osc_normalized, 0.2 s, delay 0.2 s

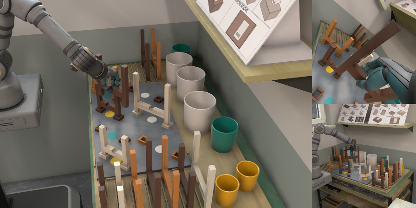R 458 -111 218, 5 4 -100, 75 66 6, 12, tips 13 28 104, 20 52 105, 6 52 105. Base. Camera 410 -1181 929, 16 79 -59, 98 -20 -1

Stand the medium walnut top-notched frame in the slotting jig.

[-0.023, -0.029, -0.227, -0.003, 0.007, 0.008, 1.00, 0.000, 0.000, 0.000, 0.000, 0.000, 0.000, 0.000, 0.000, 0.000, 0.000, 0.000, 0.000]
